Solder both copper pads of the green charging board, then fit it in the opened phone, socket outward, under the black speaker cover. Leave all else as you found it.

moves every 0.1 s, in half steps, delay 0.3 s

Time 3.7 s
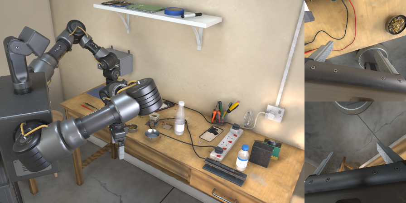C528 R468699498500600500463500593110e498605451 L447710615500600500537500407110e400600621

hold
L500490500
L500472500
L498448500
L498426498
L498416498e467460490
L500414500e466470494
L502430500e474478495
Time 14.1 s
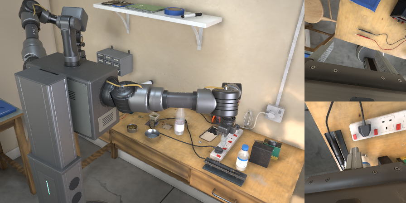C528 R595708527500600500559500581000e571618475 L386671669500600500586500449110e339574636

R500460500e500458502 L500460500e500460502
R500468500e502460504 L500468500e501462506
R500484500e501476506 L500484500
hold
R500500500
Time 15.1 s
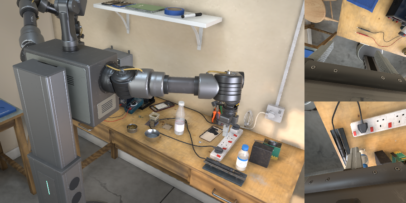C528 R595696527500600500559500581000e572606475 L386659669500600500586500449110e339563636

R430498526504514500506
R410498531506520501507
R395498536508524499500
R391498539508524499506
R390498545508526501500e506490531
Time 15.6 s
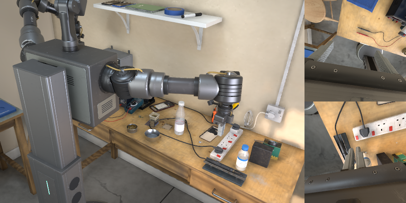C528 R585696531500600502564498577004e571607474 L386659669500600500586500449110e339563636

R393500550508526501503e508484553
R396500558510526501500
R401498567510524503500
R404498575510524503500
R408500578508526503503
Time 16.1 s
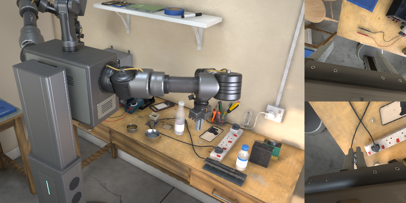C528 R559696541503600509579493561008e573605483 L386660668500600500586500449110e339563636

R412500578508526503500e488484630
R412498580510526503500e478484632
R412498580510524503500e470486631
R410498580510524503500
R410498580510526503500
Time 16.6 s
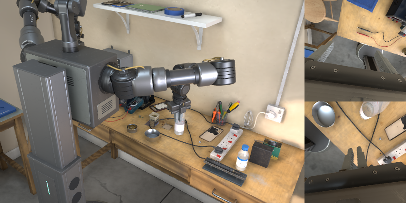C528 R536696560504599516590490542011e571602513 L386659669500600500586500449110e339563636

R410500580510526503504
R414504580509524505500e434496615
R418510583509524505500e429504606
R427524586511526505500
R435538589511526505500
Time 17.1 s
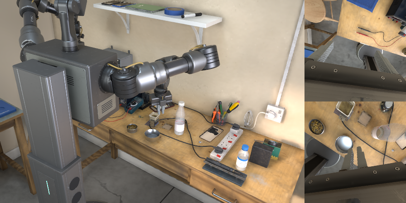C528 R511696582505597523598490519014e558601546 L386660669500600500586500449110e339563636

R447552586509524505500
R453562589509524505500
R457566588511524507500
R459566588511524507500
R462562582511522505500e445556538
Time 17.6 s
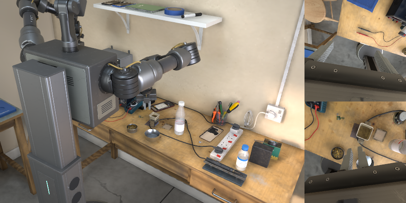C528 R497705602507596529600493499015e542611566 L386659669500600500586500449110e339563636

R465556574510520503500
R473544559508516503500
R483534540506512503500
R495516522
R501506506
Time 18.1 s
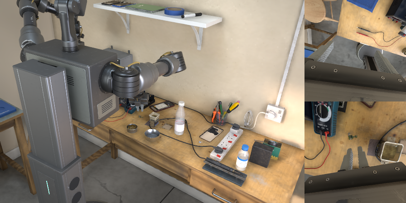C528 R486721623508593535598499479015e528625575 L386660669500600500586500449110e339563636

hold
hold
hold
R502514504
R505528509
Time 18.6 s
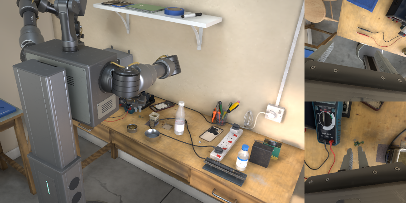C528 R485723626509593536597500476015e526627576 L386659668500600500586500449110e339563636

R507540513
R506540515
R505534513
R503526508
R501520508
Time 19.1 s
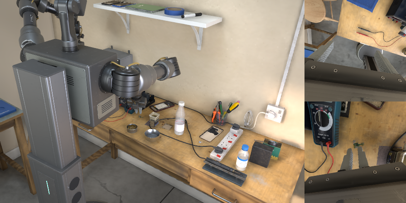C528 R486730628509593536597500476015e525632575 L386659669500600500586500449110e339563636

R501516506
R502510504
hold
hold
hold
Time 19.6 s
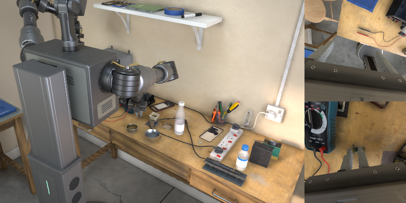C528 R487735630509593536597500476015e523636575 L386659669500600500586500449110e339563636

R500500498500502500497
hold
hold
R500498500500500500497
hold
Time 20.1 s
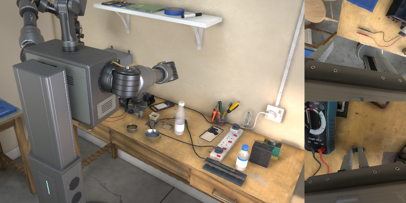C528 R487735630509593536597500475012e523636575 L386659669500600500586500449110e339563636

R500498500500500500497
R500500500
hold
hold
hold
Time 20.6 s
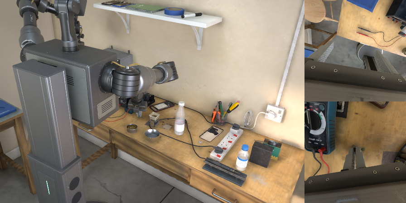C528 R487734630509593536597500475000e523636575 L386659668500600500586500449110e339563636

hold
R500502500500500500515
hold
hold
hold
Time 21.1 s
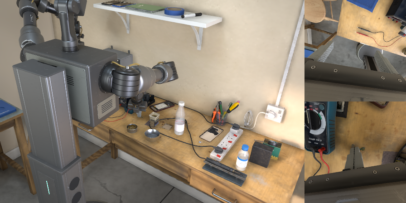C528 R487735630509593536597500475000e523636575 L386659668500600500586500449110e339563636

hold
hold
R501488494
R499472488
R496456483
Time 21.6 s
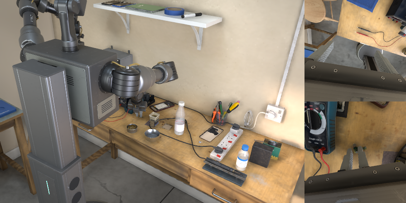C528 R487735630509593536597500475015e523636576 L386659669500600500586500449110e339563636

R494452481
R494454483
R497466488
R499482492
hold
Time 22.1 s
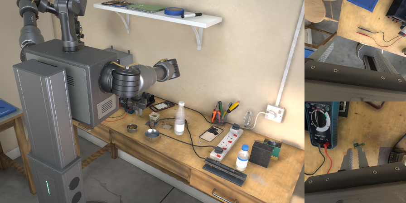C528 R486726627509593536597500475015e526629575 L386659669500600500586500449110e339563636

hold
R500500500
hold
R502506502
R503520508
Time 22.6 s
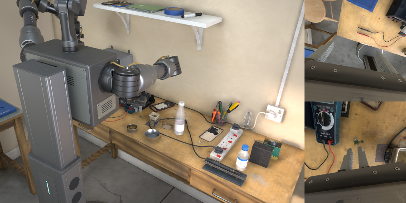C528 R486723625509593536597500475015e527628575 L386659669500600500586500449110e339563636

R506534515
R508540519
R508538517
R505532513
R503522508e492510503
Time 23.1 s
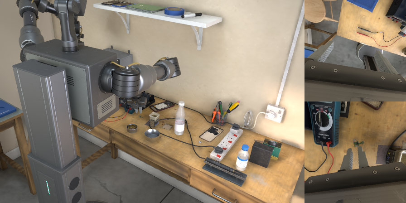C528 R487727628509593536597500475015e526632575 L386659669500600500586500449110e339563636

R501518506
R501512506
hold
hold
hold
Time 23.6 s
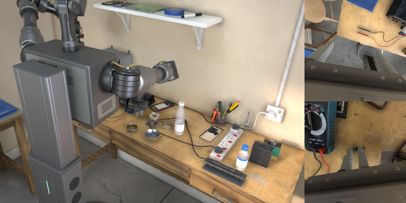C528 R488735630509593536597500475015e524635576 L386659669500600500586500449110e339563636

R500500498500500500497
hold
hold
hold
R500500500502500500497
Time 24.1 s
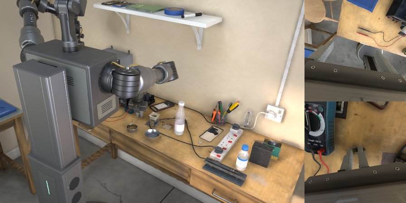C528 R488735630509593536597500475014e523635575 L386659669500600500586500449110e339563636

hold
R500500500500500500497
hold
hold
hold
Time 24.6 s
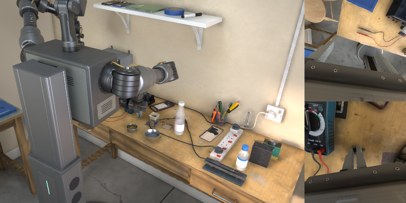C528 R487735630509593537597500475007e524636575 L386659669500600500586500449110e339563636

R500480498
R498460496
R492444483
R482444462
R477442437
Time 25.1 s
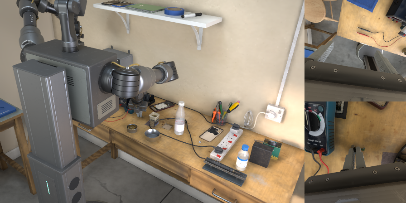C528 R487731630509593536597500475006e525633576 L386660669500600500586500449110e339563636

R484448417500502500500
R513462409e539468480
R543478407
R569492410498502500500
R579498413
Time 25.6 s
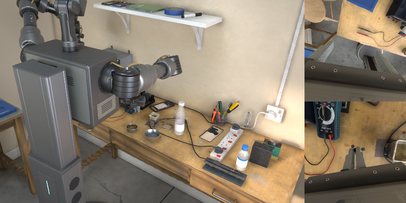C528 R484719617509593537597501475006e530625574 L386660669500600500586500449110e339563636

R582500417
R580502419500502500500
R580502419
R580502419e577494396
R580500419500502500500e574494384
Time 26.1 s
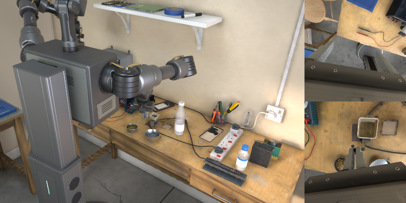C528 R501717596509593536597501474006e550623557 L386659669500600500586500449110e339563636

R580500419
R580502419
R580500419498502500500
R580500419
R580500419
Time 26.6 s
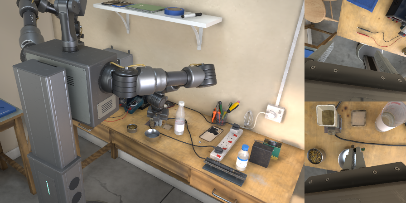C528 R521717576510593536596500472006e568623526 L386660669500600500586500449110e339563636

R582500419
R582500419500502500500e501486345
R582502421e489484358
R583508429e483486375
R589522450502502500500e483492409
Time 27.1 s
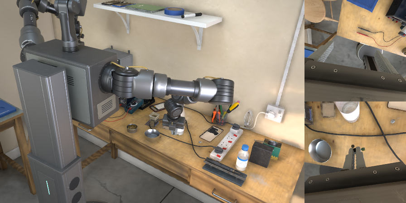C528 R541717555510593535596500471006e573622487 L386659669500600500586500449110e339563636

R592536475
R586546504
R572552521
R544552523
R523550513
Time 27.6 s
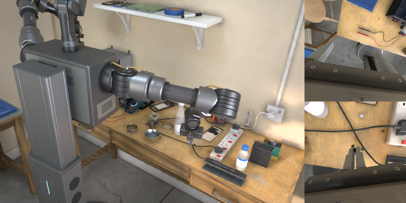C528 R565724543510593536595501470006e570621469 L386659668500600500586500449110e339563636

R508538503
R502526500500502498508
hold
R498504500500500500500
hold
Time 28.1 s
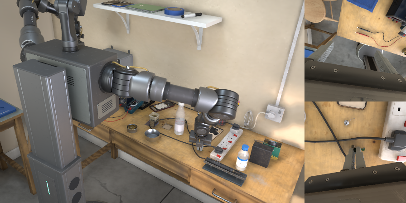C528 R571734546511593536595501470006e571626477 L386659669500600500586500449110e339563636

hold
hold
R500484498
R498466498500502500500
R498456498498508504503
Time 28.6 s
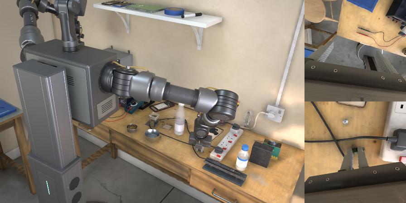C528 R571735546511593536595501470014e571626477 L386659669500600500586500449110e339563636

R498460500495516507504
R503472510493524509500
R504486519492530513500
R505496525490534515500
R505498527490536515504e509494556
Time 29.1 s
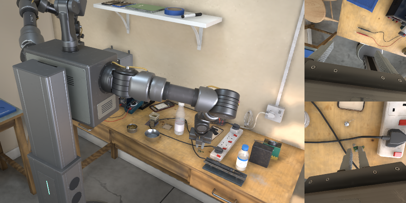C528 R571726546511594533592503461018e571622475 L386659668500600500586500449110e339563636

R503496527490534513500
R505496525490534513500
R503496523490536513500
R505496523491536511503
R505496525489536509500
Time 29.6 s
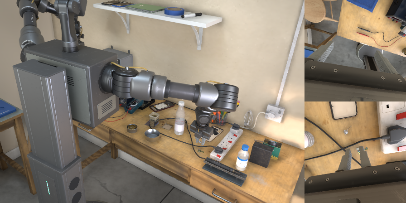C528 R572726552507597524578509438022e573621487 L386659669500600500586500449110e339563636

R503496525489536509500
R503496525489536509500
R505496523489536507500
R505496525489534507500
R505496525489534507500
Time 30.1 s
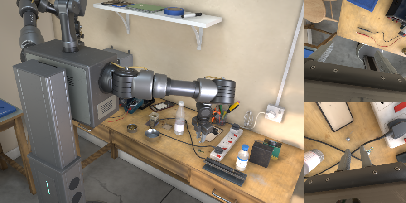C528 R573725559504599512550509414025e573622499 L386659669500600500586500449110e339563636

R503496523489534507500
R504496521489530505500
R502496516492522503500
R503498512494516501500
hold
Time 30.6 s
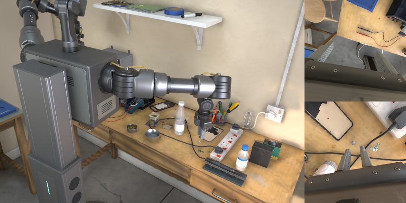C528 R574724564501600504526503403025e572622510 L386659669500600500586500449110e339563636

hold
hold
R500514498
R500528496e497510506
R500542496e495518505
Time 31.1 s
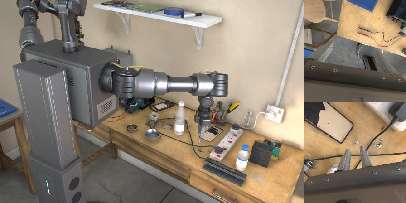C528 R574723566500600500516500401025e571623514 L386659669500600500586500449110e339563636

R500544496e495520507
R498540496
R498528498
R498520498
R500516500
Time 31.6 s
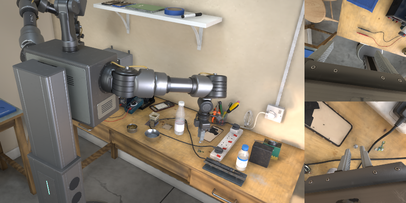C528 R575731565500600500516500401025e570627516 L386660669500600500586500449110e339563636

R500512500
hold
hold
hold
R500498500500500500497
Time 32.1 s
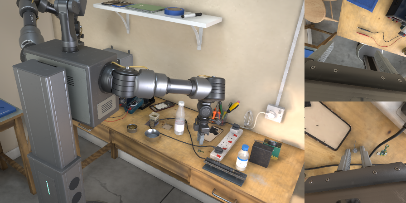C528 R574736565500600500517500401025e570629517 L386659669500600500586500449110e339563636

hold
R500498500500500500496
R500500500500500500497
hold
R500500498500500500497
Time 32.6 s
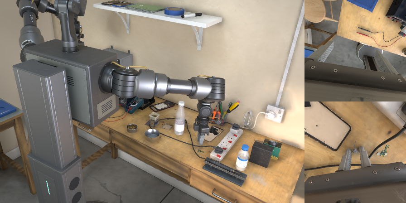C528 R574736565500600500517500401021e570629517 L386659669500600500586500449110e339563636

hold
R500500500500500500497
hold
R500500500500500500497
hold
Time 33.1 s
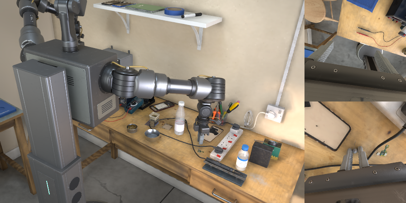C528 R574736565500600500517500401013e570629516 L386659669500600500586500449110e339563636

hold
hold
hold
R498480500
R498460498500502500500
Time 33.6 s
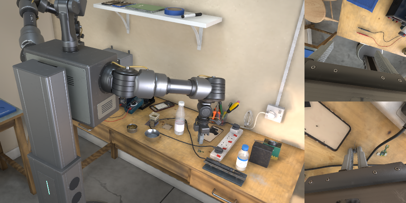C528 R574736565500600500517500401012e570629516 L386659669500600500586500449110e339563636

R497446488502510500500
R495448473504518498500
R493450457506528499500
R492452449506534499500
R493454443506538499500
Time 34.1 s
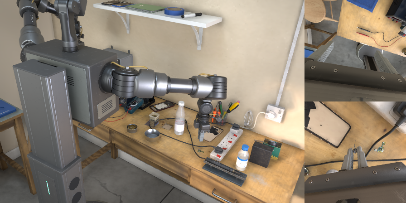C528 R574727562500600501511501401012e572624510 L386660669500600500586500449110e339563636

R493456445506538497500
R495456445508538497500
R497460443508538499500
R503464442508540499500
R509470443508538499500
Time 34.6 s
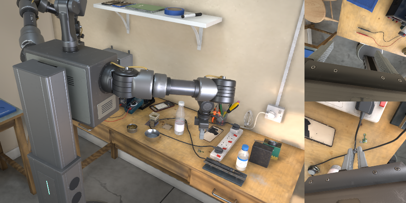C528 R572717551503600506483507402012e573619490 L386659669500600500586500449110e339563636

R515478441508538499500
R522486438508538501500
R528492437508538501500
R532498437510538501500
R534500438510538501500
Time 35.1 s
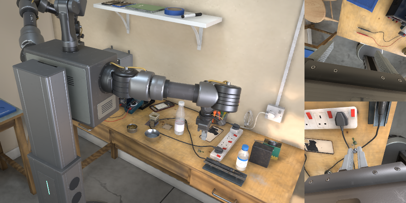C528 R574709536508599512452514414012e570617470 L386659669500600500586500449110e339563636

R536500436510538501500
R536498438510536501500
R536500438512536501500
R537502440512536501500
R539504442512538503500e468500450
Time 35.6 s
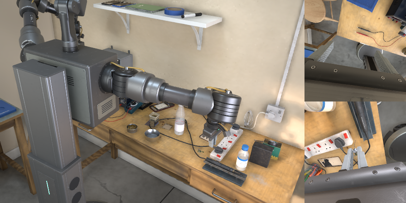C528 R582708520511598517426520436012e564616452 L386659668500600500586500449110e339563636

R545508447512538503500e472504462
R548512453512538503500e480504469
R553516460514536504500
R557522463513536506500
R560524467513536506500
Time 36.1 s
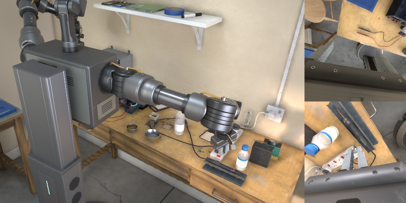C528 R592709506515596523409523464012e557616440 L386659668500600500586500449110e339563636

R560524471513536506500
R557522475512534503500
R551520476510530503500
R540516483508524503500
R528512487506516503500
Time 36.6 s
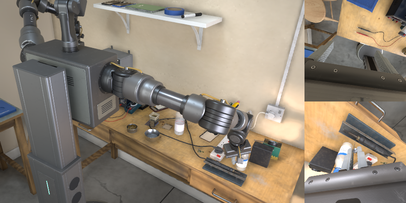C528 R607715498519594528402520497012e557616441 L386659669500600500586500449110e339563636

R515506494504508500500
hold
hold
hold
hold
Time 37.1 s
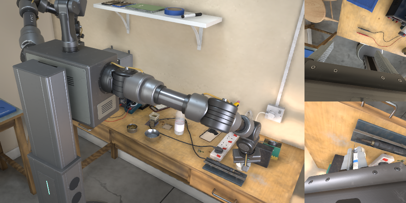C528 R614718494521593530402518513012e558617443 L386659669500600500586500449110e339563636

R498498502500504500500
R498500502502506502500
R498500502
hold
hold
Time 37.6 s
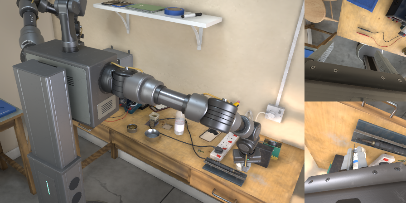C528 R614718494522593530403518515012e558617443 L386659669500600500586500449110e339563636

R500514500
R498526502
R500528504
R501518506
R503512504
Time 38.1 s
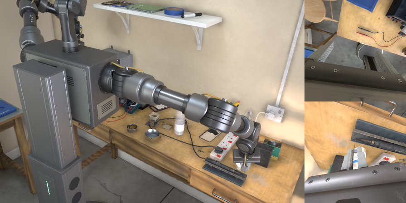C528 R614720494521593531403517515012e559617444 L386659668500600500586500449110e339563636

R503508504
R502506504
hold
hold
hold
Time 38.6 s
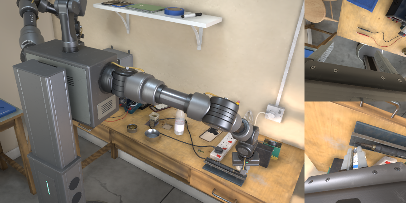C528 R614724496521593530403517515012e561618447 L386659668500600500586500449110e339563636

hold
hold
hold
hold
hold
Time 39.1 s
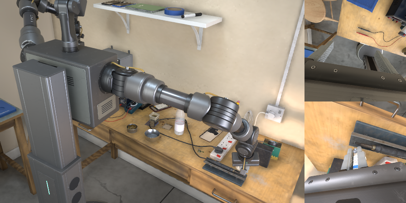C528 R614724496521593530403517515012e561618447 L386659668500600500586500449110e339563636

hold
hold
hold
hold
hold
